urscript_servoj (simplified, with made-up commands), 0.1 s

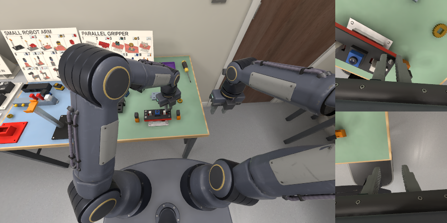R joints 13 1 16 119 -23 62 14, 338 -249 172, 0 0 -100, 0 -100 0, 40. L joints -47 48 -18 94 -4 51 61, 430 -37 78, 0 0 -100, 42 -91 0, 16. Torso joints 432. Base. Head -4 58. Camera 41 -6 671, 53 -4 -85, -7 -100 0
right: servoj([0.2268, 0.0241, 0.2849, 2.0825, -0.4015, 1.0906, 0.2507])
right: rq_move(162)
left: servoj([-0.8167, 0.8390, -0.3156, 1.6335, -0.0777, 0.8871, 1.0640])
left: rq_move(218)
set_torso([0.432])
set_base([0.000, 0.000, 0.0000])
set_head([-0.0713, 1.0137])

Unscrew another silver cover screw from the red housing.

left: servoj([-0.7267, 0.8279, -0.1811, 1.6224, -0.1999, 0.9053, 0.6466])
